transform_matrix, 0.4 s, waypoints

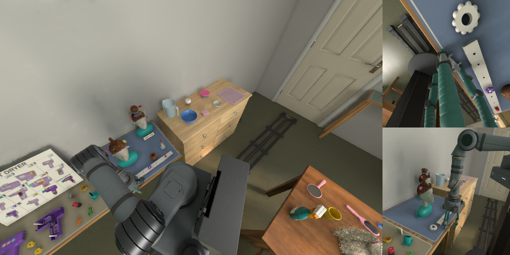R 403 54 15, -1 -1 -100, 96 -27 -1, 68. Base. Camera -31 100 979, 24 -56 -79, -92 -39 0
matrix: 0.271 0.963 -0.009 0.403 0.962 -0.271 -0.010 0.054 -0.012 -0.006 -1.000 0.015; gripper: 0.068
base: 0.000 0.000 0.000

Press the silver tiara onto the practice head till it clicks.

matrix: 0.271 0.962 -0.008 0.403 0.962 -0.271 -0.010 0.054 -0.012 -0.005 -1.000 0.026; gripper: 0.064
